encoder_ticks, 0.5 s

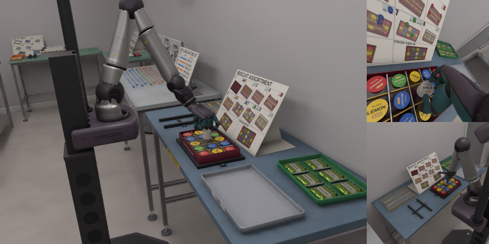R joints -15 23 -32 135 37 -10 -3, 420 -132 933, 4 2 -100, 70 -71 1, 22, tips 17 22 106, 17 72 108, 6 45 64, -10 42 57, -22 41 52. Torso joints 710. Base. Camera -22 -1389 1460, 25 91 -34, 95 -29 -7
1875,2312,1680,3582,2466,1935,2010,22,17,22,106,17,72,108,6,45,64,-10,42,57,-22,41,52,710,0,0,2048

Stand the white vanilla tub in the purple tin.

1941,2354,1763,3587,2425,1871,2064,6,17,25,105,17,67,107,7,45,64,-11,42,57,-21,40,53,710,0,0,2048
